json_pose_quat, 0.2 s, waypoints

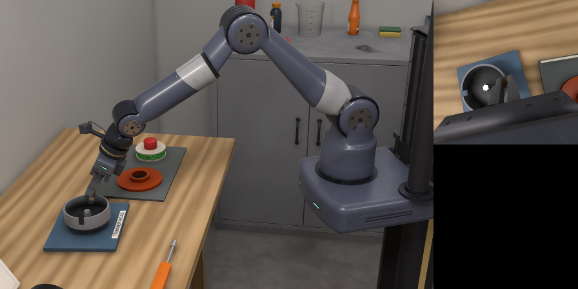R 725 -53 81, 47 -14 -87, -28 -96 0, 10. Base. Camera 731 1311 864, -21 -87 -45, -97 24 -2
{"arm": {"position": [0.725, -0.053, 0.081], "rotation": [0.037, 0.957, -0.137, 0.253], "gripper": 0.010}, "base": [0.000, 0.000, 0.000]}

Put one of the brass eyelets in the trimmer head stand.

{"arm": {"position": [0.726, -0.053, 0.077], "rotation": [0.034, 0.961, -0.138, 0.239], "gripper": 0.000}, "base": [0.000, -0.001, 0.000]}
